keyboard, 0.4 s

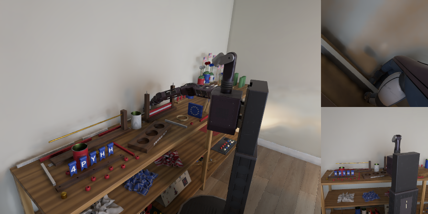R -100 686 1609, -14 98 10, -81 -17 56, 14, tips 12 25 104, 18 52 106, 3 51 106, -11 53 102, -23 55 91. Base. Camera 701, 1 37 93, 100 -3 0

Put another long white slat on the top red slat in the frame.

> d1 w1 x14 thumb 2 18 -6 index -1 -10 -3 middle 1 -6 -3 ring 0 -6 0 little 0 -6 0
